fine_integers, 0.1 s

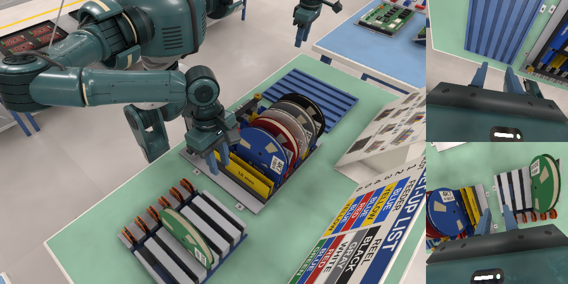R 476 -241 215, 25 1 -97, 0 -100 -1, 27. L 321 363 219, 1 1 -100, 11 -99 -1, 40. Base. Camera 734 -545 757, -44 48 -76, 73 68 1
47620,-24081,21540,-31061,51,-3912,2688,32095,36336,21854,-31265,-1670,-149,3987,0,0,0

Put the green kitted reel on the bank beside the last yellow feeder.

47960,-29845,21202,-31094,79,-3925,2688,32074,36360,21856,-31264,-1670,-154,3987,2,0,0
